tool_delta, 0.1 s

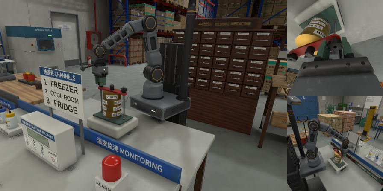R -251 269 1054, 0 100 0, -69 0 72, 37. Base. Camera 546, 1 31 95, 100 -3 0

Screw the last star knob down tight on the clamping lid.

R500500503500500509515 B500500500
